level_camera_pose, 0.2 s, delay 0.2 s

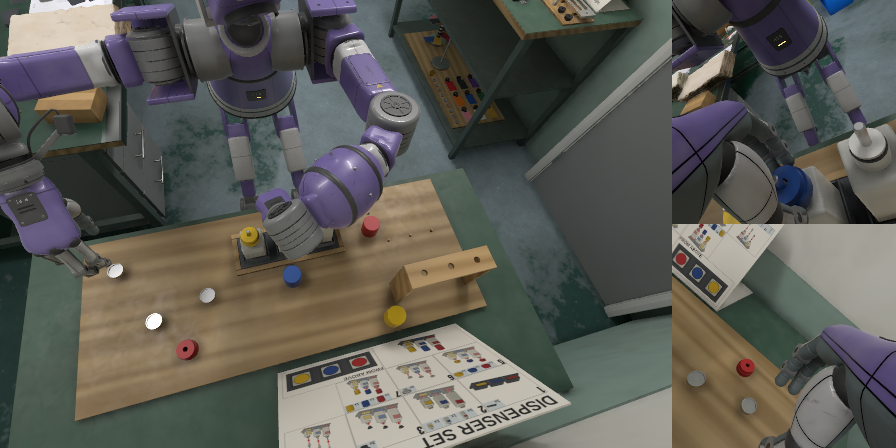R -365 527 193, 0 100 0, 42 0 -91, 51, tips 14 14 124, 24 79 125, 7 80 125, -10 40 66. L -66 630 294, 1 100 0, 47 0 -88, 39, tips 15 -19 125, 24 -73 125, 6 -73 126, -10 -43 56. Base. Camera 766, 6 90 42, 100 -7 0
R409632298500600500542500409051t500500500i500500500m500500500r500500500 L484657323501600500547500412039t500500500i500500500m500500500r500500500 B500500500

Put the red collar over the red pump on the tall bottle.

Rt500499500 L484657324501600500595499468047t500503500i500496500m500495500r500503508
